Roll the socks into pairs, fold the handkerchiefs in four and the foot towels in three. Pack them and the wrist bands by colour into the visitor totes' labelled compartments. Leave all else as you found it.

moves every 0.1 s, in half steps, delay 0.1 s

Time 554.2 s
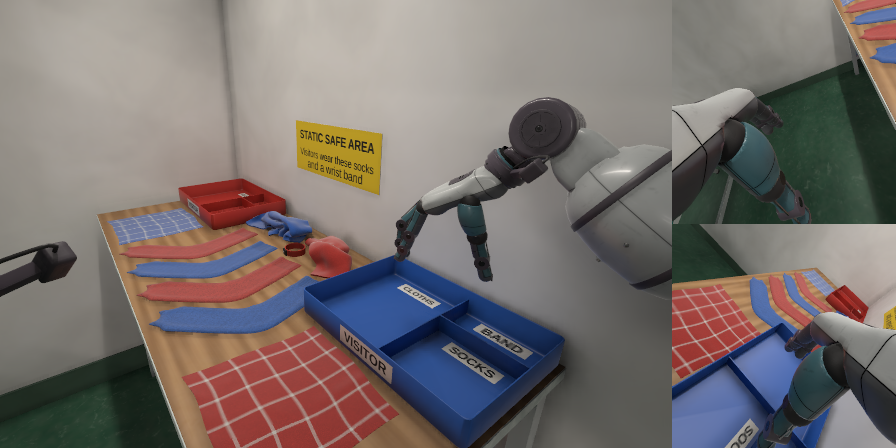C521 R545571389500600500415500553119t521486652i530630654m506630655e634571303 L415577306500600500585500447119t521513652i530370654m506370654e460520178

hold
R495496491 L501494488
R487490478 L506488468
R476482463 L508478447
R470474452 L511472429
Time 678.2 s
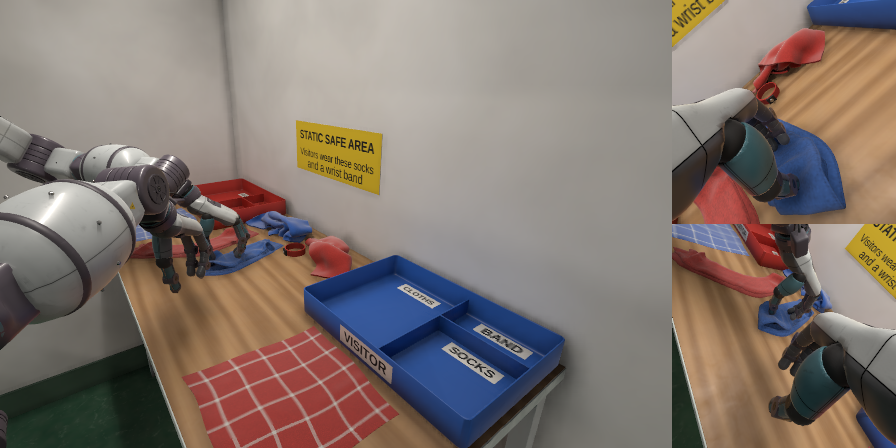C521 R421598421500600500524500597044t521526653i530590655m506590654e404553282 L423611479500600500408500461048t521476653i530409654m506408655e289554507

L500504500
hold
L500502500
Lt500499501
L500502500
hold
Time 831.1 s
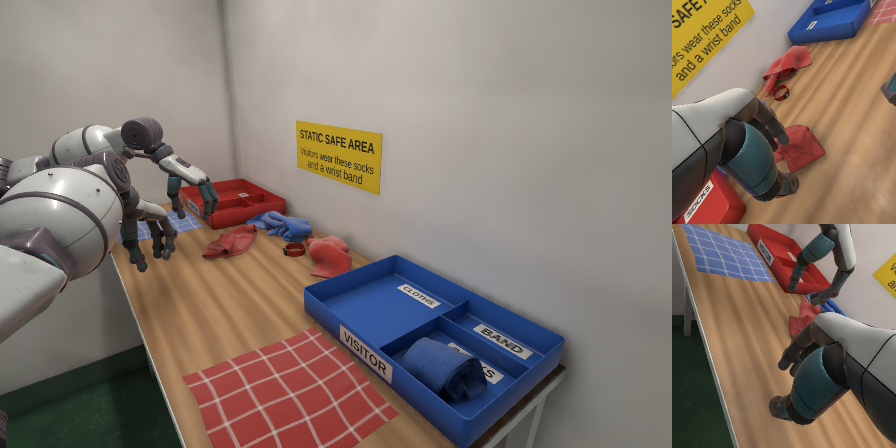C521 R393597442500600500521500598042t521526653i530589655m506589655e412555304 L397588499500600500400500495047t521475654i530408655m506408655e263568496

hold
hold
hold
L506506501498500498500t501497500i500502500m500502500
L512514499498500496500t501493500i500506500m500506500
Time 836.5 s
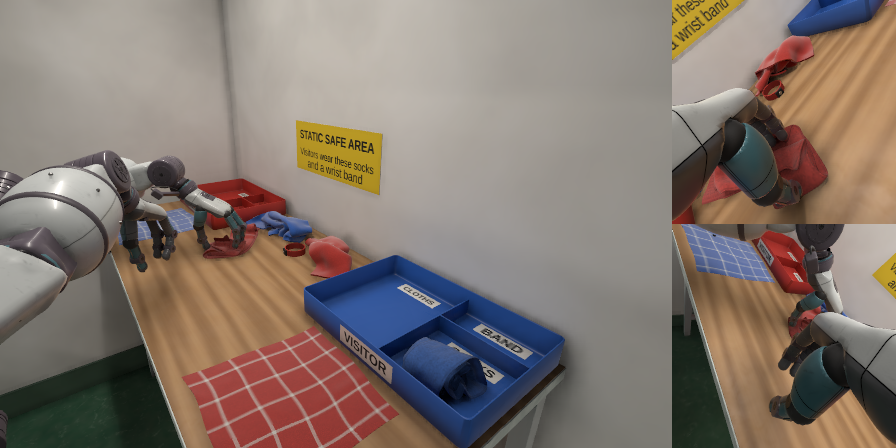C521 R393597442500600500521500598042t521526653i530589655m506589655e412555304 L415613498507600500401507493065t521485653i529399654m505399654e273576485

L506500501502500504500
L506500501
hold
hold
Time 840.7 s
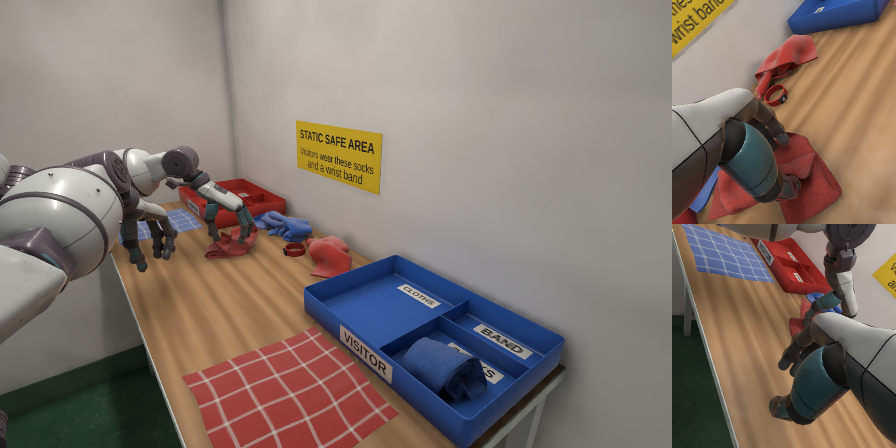C521 R393597442500600500521500598042t521526653i530589655m506589655e412555304 L421608499501600500400501493044t521476653i529412655m505411654e283573487

L492494501500500498500t500490500i500510500m500511500
L492494501500500498500t500490500i500510500m500511500
L490496499498500498500t500490500i500506500m500505500
L490496499498500496500t500491500i500505500m500505500
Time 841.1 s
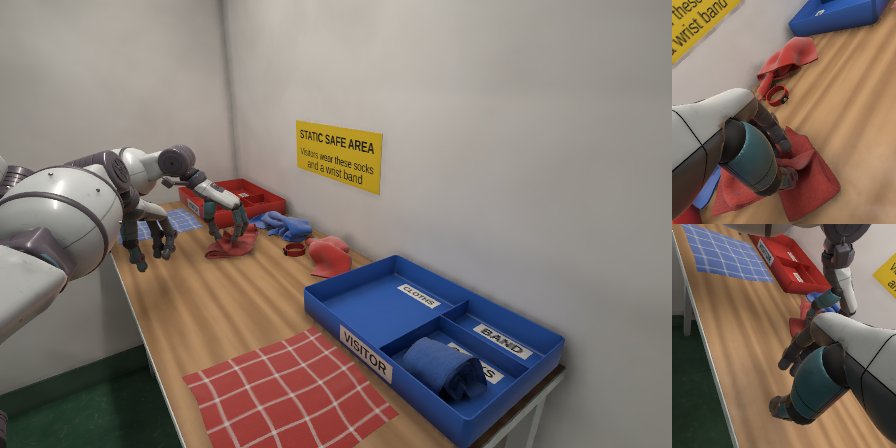C521 R393597442500600500521500598042t521526653i530589655m506589655e412555304 L419607499502600500400502493020t521464653i529424655m505423654e281573487

L490496499t501496499i500505499
L490498499500500498500t502485495i500514496m501508498
L490498499500500498500t503476491i500520493m501511496
L488498499t502482494i500513495m500508497
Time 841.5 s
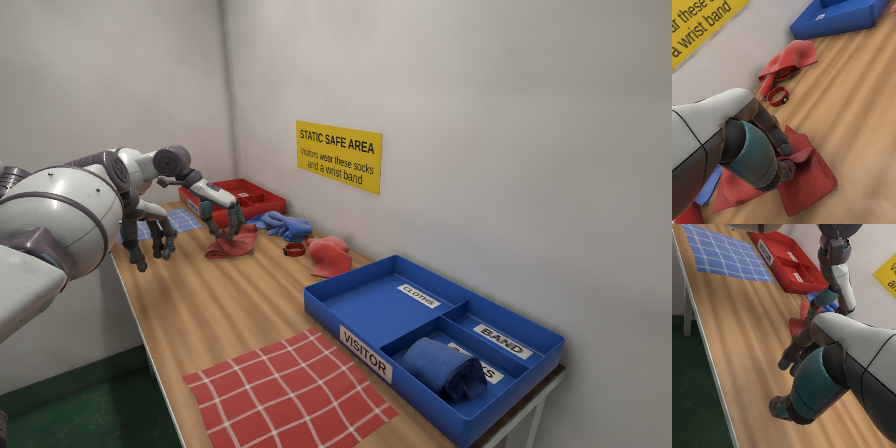C521 R393597442500600500521500598042t521526653i530589655m506589655e412555304 L417606499504600500400504493000t523452651i530434653m506432653e278574487

L486500498500500498500t501488496i500509497
L486500500500500496500t500492498i499507498m500500501
L486500500t500496499i499506499m500499502
L488498499500500496500t500498500i499504499
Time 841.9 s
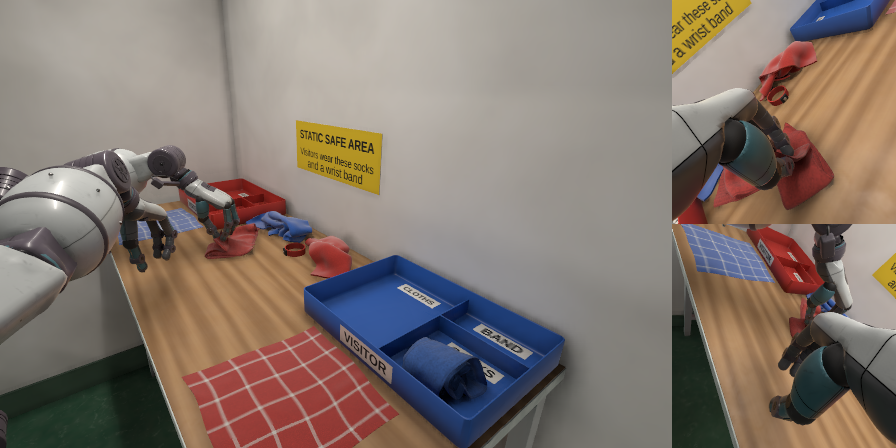C521 R393597442500600500521500598042t521526653i530589655m506589655e412555304 L414606499506600500400506493000t522452651i530433654m506434652e274574487

L488500499t500499500i500503499m500499501
L486502498500500498500t500500501i500502500
L486500500500500498500t500501501
L488500501500500496500t500501501i500501500
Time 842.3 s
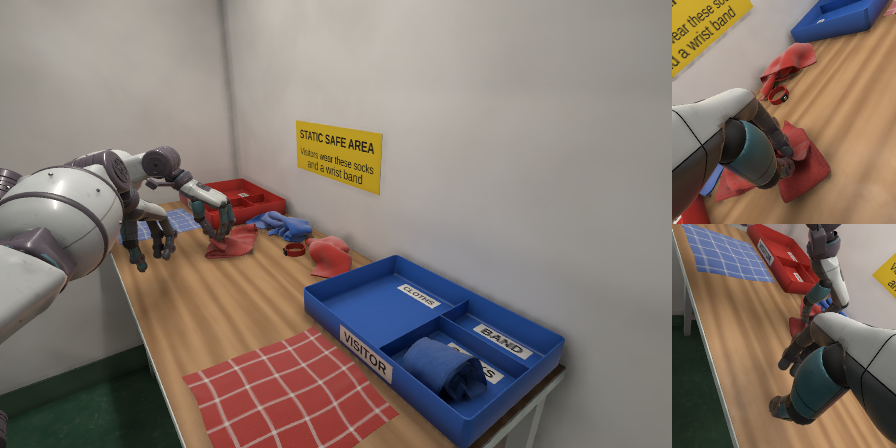C521 R393597442500600500521500598042t521526653i530589655m506589655e412555304 L412606498508600501401508493000t522454653i529434654m506434653e270575487

L490500499i500501500m500500501
L492500499
L494500499
Li500501500m500501500
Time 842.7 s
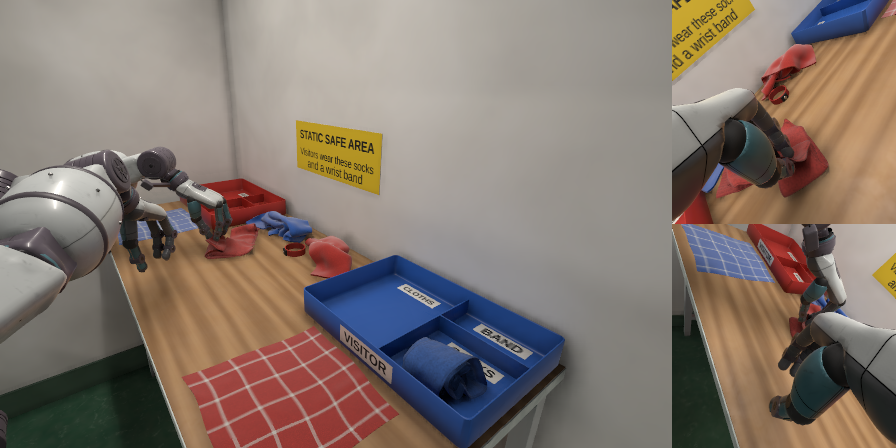C521 R393597442500600500521500598042t521526653i530589655m506589655e412555304 L410606498510600501401510493000t522455653i529434654m506433654e268575487

hold
hold
L510496501500500498500t500497499i500503499m500501499
L520492502t501488496i500508497m500504498
L530490502t502478492i499515494m500507497
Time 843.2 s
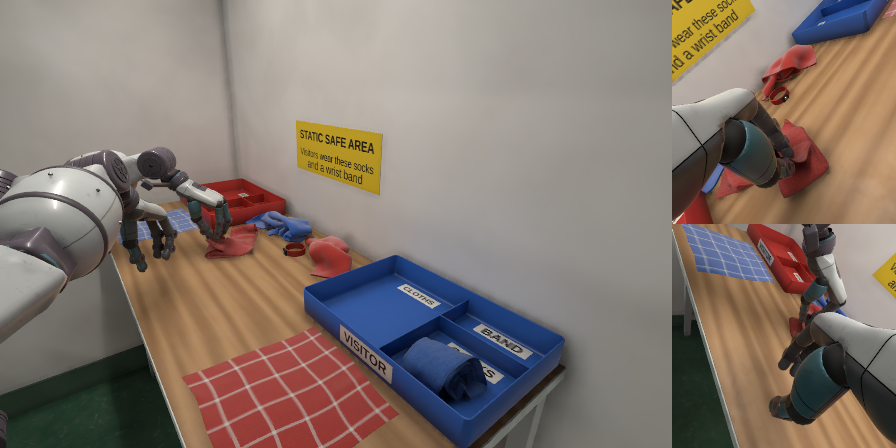C521 R393597442500600500521500598042t521526653i530589655m506589655e412555304 L412605499511599501401511493000t521454653i530435654m506436653e269575487

L538492503500500498500t504471488i499520491m501509496
L542498503500500496500
L544500503500500496500t504471488i500521491
L542504503501500494500m500508496
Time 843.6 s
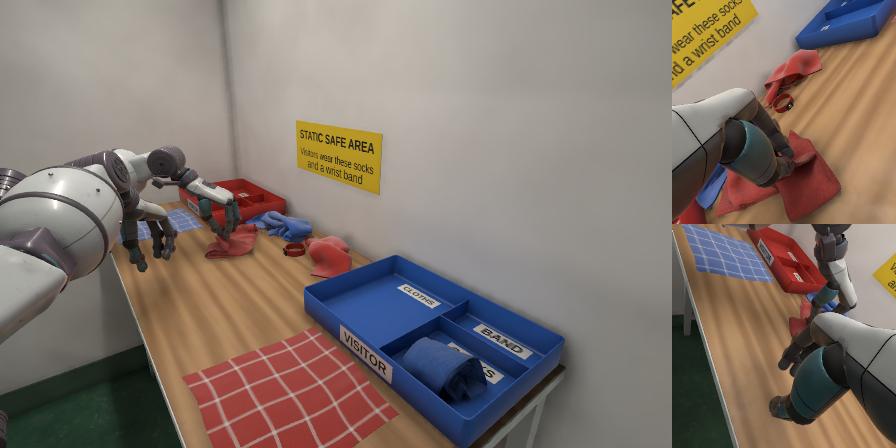C521 R393597442500600500521500598042t521526653i530589655m506589655e412555304 L420604499512599501401512493000t521452652i529436655m507437653e277575486

L542510503501500494500
L538518501501500492500t505471487i502522490m500509496
L536522502501500492500i502522490
L532524504501500492500
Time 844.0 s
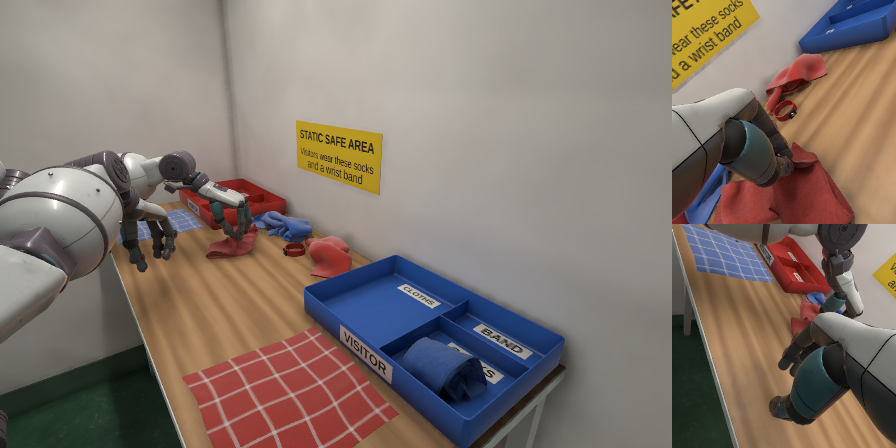C521 R393597442500600500521500598042t521526653i530589655m506589655e412555304 L429608500517599501402517493000t521452652i528436655m505438653e283575484

L528522501501500492500t504470487
L520518500501500494500
L514514500500500496500i498522490
L508506501
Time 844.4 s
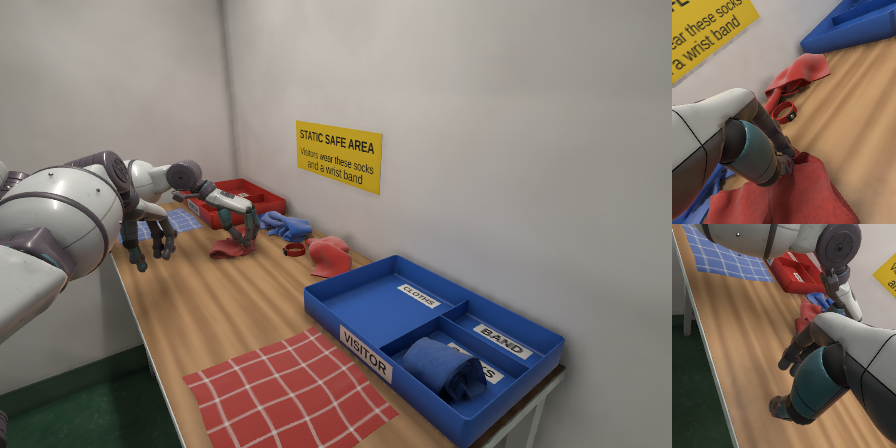C521 R393597442500600500521500598042t521526653i530589655m506589655e412555304 L434611500520598501402521493000t522451652i531436655m505439653e285576482

L504502500500500498500
hold
L500500500
hold
hold
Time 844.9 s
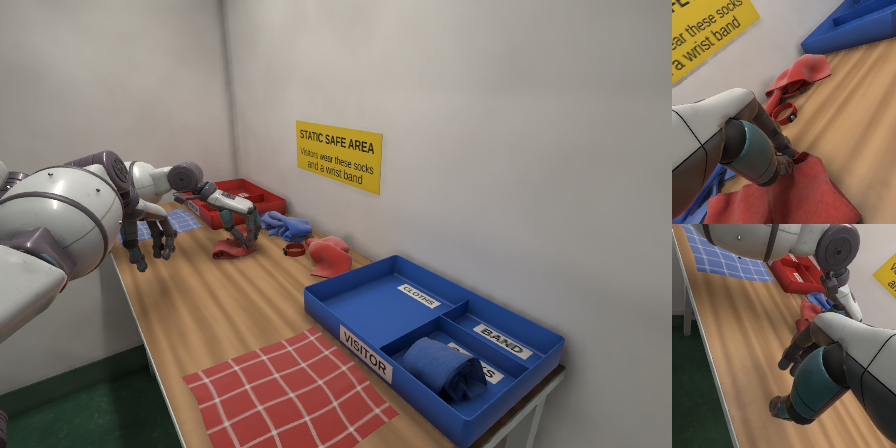C521 R393597442500600500521500598042t521526653i530589655m506589655e412555304 L434612500521598501403521493000t522451652i530436655m505439653e286576482

L500498500500500502500t503474489i498519491m501505497
L502498500500500504500t501492496i499501498m501492500
L502498500499500506500t499515500i498482500m501482501
L502498500499500508500t498526502i495474501m500476502
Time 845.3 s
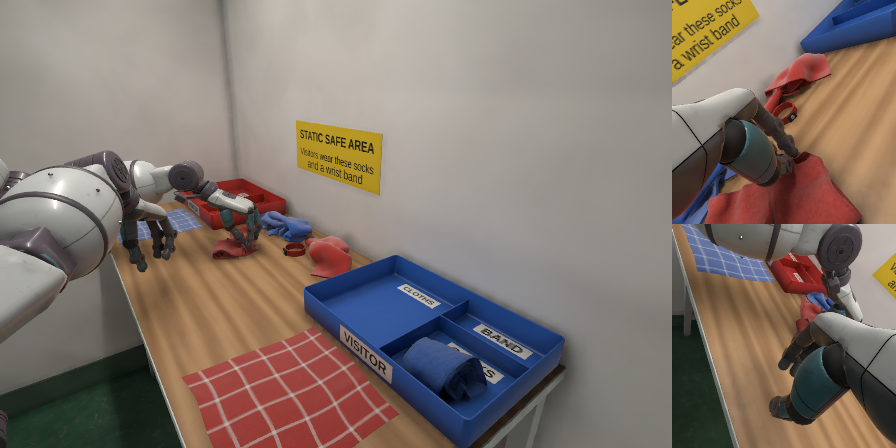C521 R393597442500600500521500598042t521526653i530589655m506589655e412555304 L434611500519598501402519493000t521452651i532432654m506431653e287575483

L502496500499500508500t500528502i498480500
L500496500499500508500t500514501i498486500m500485501
L498496500499500508500t500504500
L496496500499500510500i500497500m500495500
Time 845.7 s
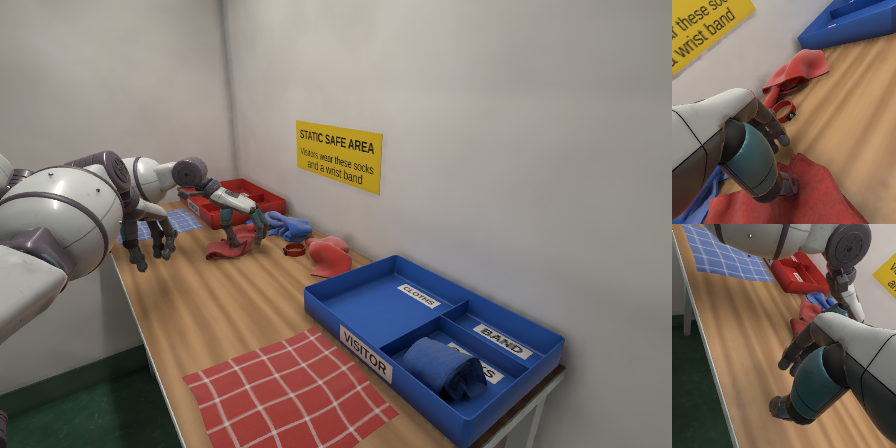C521 R393597442500600500521500598042t521526653i530589655m506589655e412555304 L434611500513599501401513493047t521477653i529409655m506409655e289574484

L496496500499500510500t500499500
L496498500501500508500
L494498499501500508500
L492496501499500510500
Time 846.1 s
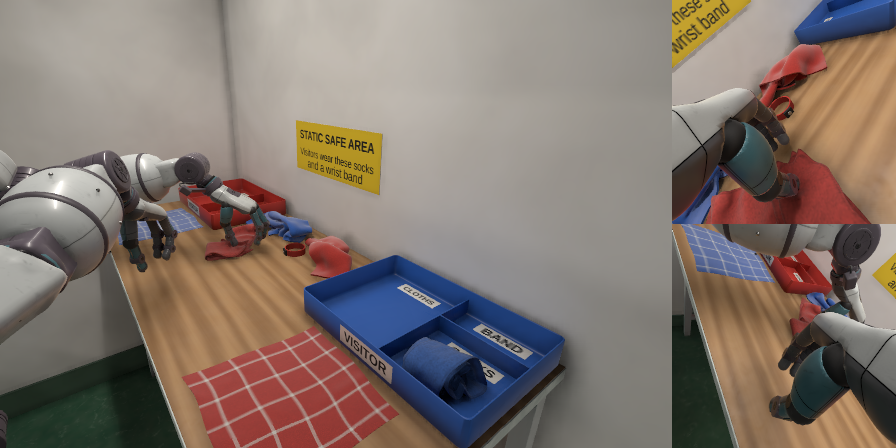C521 R393597442500600500521500598042t521526653i530589655m506589655e412555304 L433610500507600501400507493047t522476653i530409655m506408654e291573485

L490496501499500508500
L488500499499500508500
L490502499499500506500
L494500499500500504500
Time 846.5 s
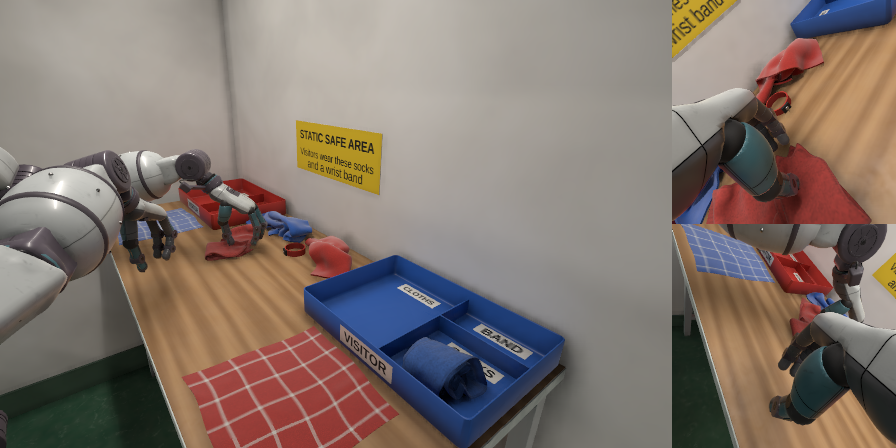C521 R393597442500600500521500598042t521526653i530589655m506589655e412555304 L430610500502600500400502493047t522476653i530409655m506408654e292572486

L496500500
hold
hold
hold
L494502499500496500500
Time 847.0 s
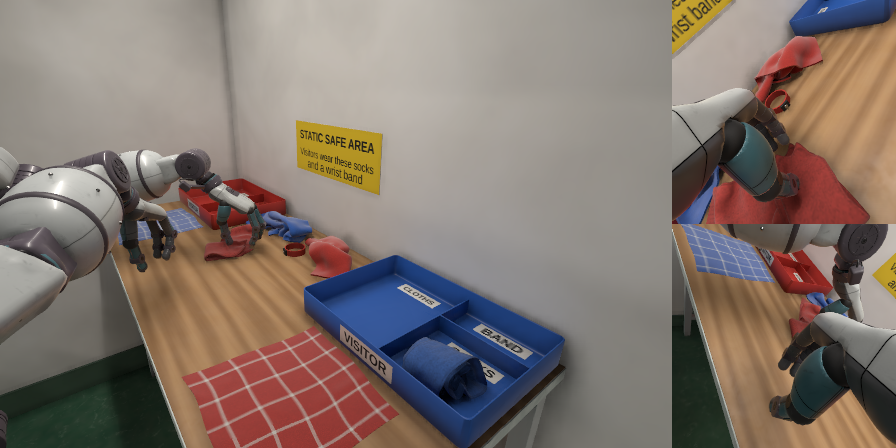C521 R393597442500600500521500598042t521526653i530589655m506589655e412555304 L430610500501600500400501493047t522476653i530409655m506408654e292572486

L488504497500492502500
L482506496500488502500
L480506496500486500500
L480508496502486500500
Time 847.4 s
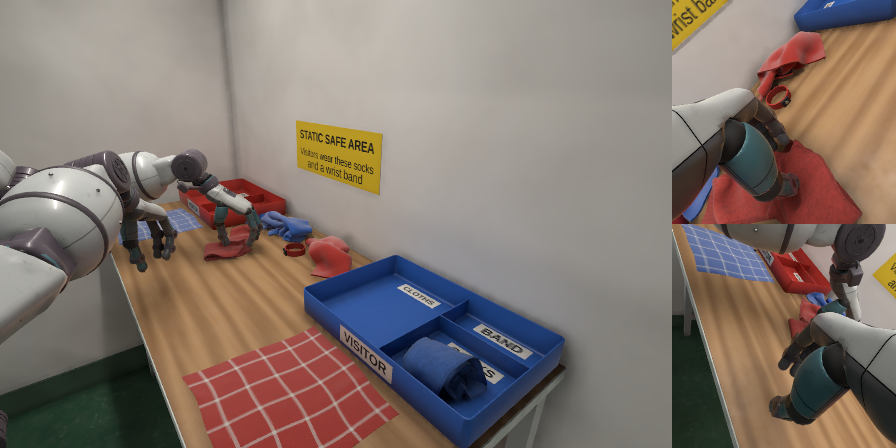C521 R393597442500600500521500598042t521526653i530589655m506589655e412555304 L427611499500600500401500485047t522476653i530409655m506408654e289574484

L486506496502490500500
hold
L498500500
hold
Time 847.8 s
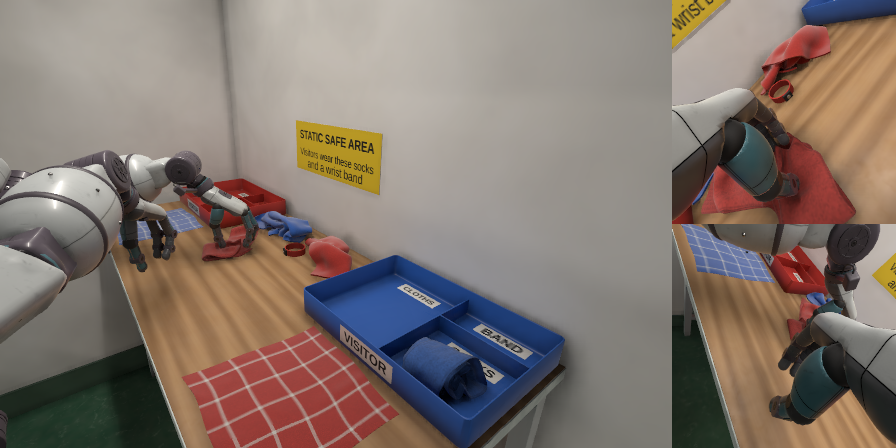C521 R393597442500600500521500598042t521526653i530589655m506589655e412555304 L425612499500600500402500481047t522476653i530409655m506408654e287575483

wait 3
L500502500
L500504500
L500504500
L500504500
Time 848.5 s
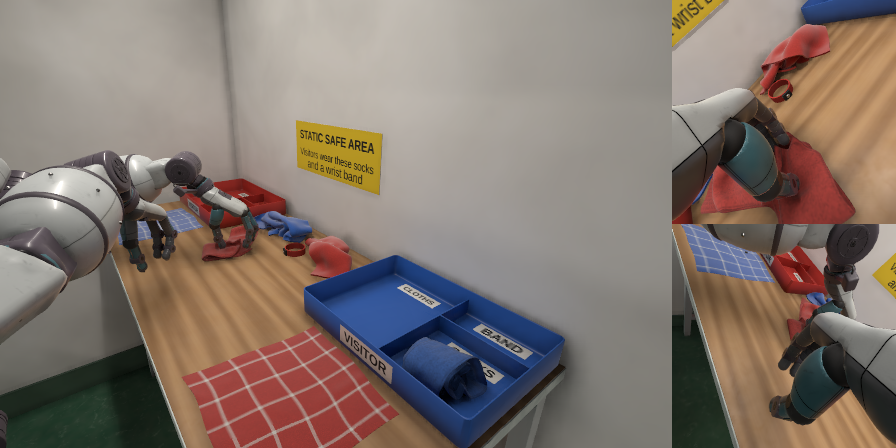C521 R393597442500600500521500598042t521526653i530589655m506589655e412555304 L425612499500600500402500481047t522476653i530409655m506408654e287575483

hold
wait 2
Lt500497500i500502500m500502500
Lt500495500i500505500m500505500
Lt500495500i500505500
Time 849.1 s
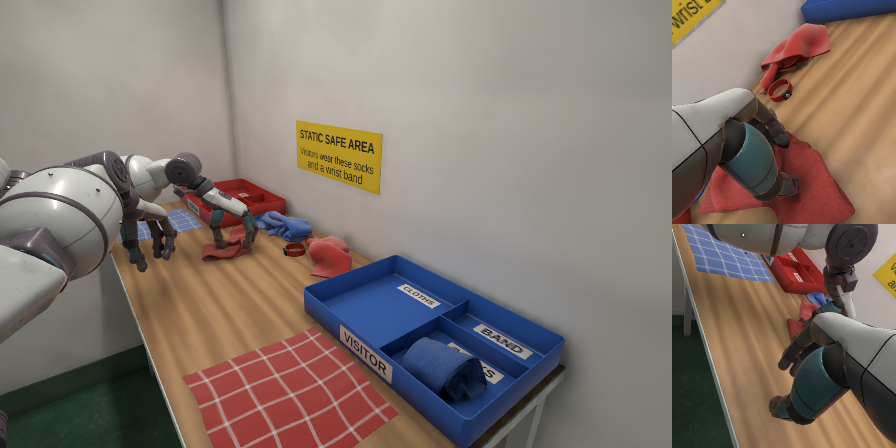C521 R393597442500600500521500598042t521526653i530589655m506589655e412555304 L425612499500600500402500481043t522473653i530411655m506410654e287575483

Lt500495500i500505500m500505500
Lt500496500i500505500m500505500
L500502500t500496500i500505500m500505500
Lt500496500i500506500m500505500
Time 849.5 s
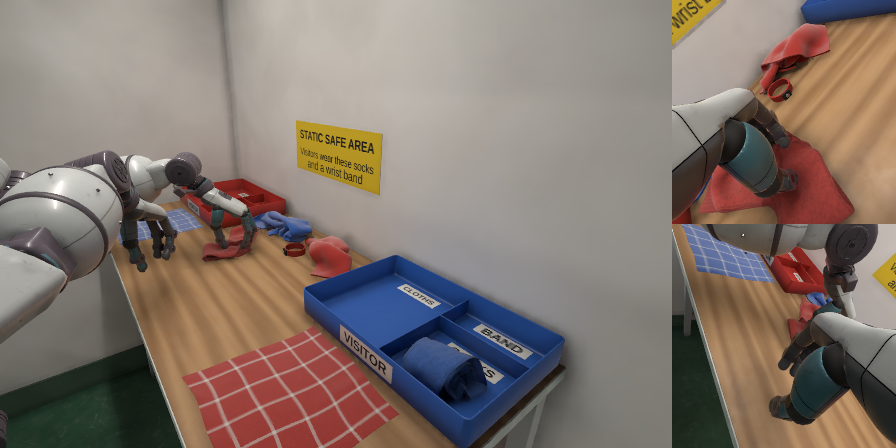C521 R393597442500600500521500598042t521526653i530589655m506589655e412555304 L425612499500600500402500481031t522468653i530417655m506417654e287575483

L500504500t500495500i500506500m500505500
Lt500495500i500506500m500505500
L500504500t499495500i500506500m500505500
Lt499495500i500506500m500505500
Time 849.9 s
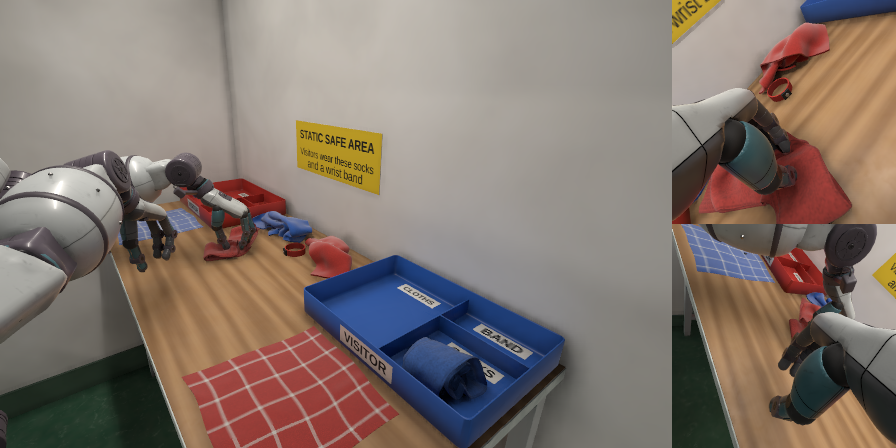C521 R393597442500600500521500598042t521526653i530589655m506589655e412555304 L425613499500600500402500481019t522463654i530425655m506423655e287575483

L500504500t500494500i500506500m500505500
Lt500494500i500506500m500505500
Lt500493500i500507500m500505500
Lt500493499i500507499m500506499
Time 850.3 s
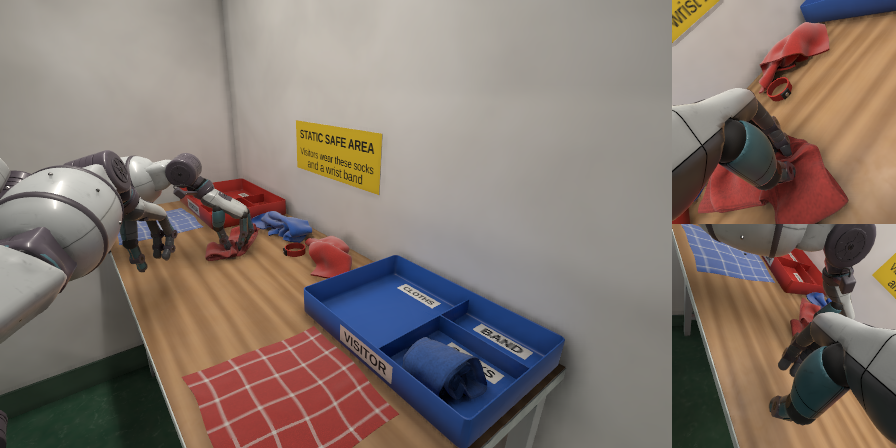C521 R393597442500600500521500598042t521526653i530589655m506589655e412555304 L425613499500600500402500481007t521458654i530432655m506429655e287575483

Lt500492499i500507499m500506500
Lt500492499i500506499m500505500
Lt500498499m500505500
Li500503499m500506499
